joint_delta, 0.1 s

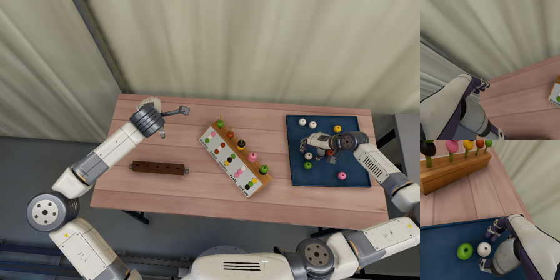R joints 69 91 -86 97 113 -48 -35, 443 -471 41, -14 6 -99, 85 52 -9, 41, tips 15 18 124, 24 74 126, 6 74 126, -10 41 66, -21 39 59. L joints 110 31 -90 93 -105 82 -116, 615 91 306, 0 0 -100, -100 0 0, 96, tips 15 12 123, 21 -106 124, 4 -106 125, -13 -107 122, -28 -104 102. Torso joints 642. Base. Camera 128 25 1151, 40 -9 -91, -25 -97 -2

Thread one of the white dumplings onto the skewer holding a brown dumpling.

R486493491492506521487492t500504500i500494500m500494500r500500499l501500499 L500500500501500500500500 B500500500
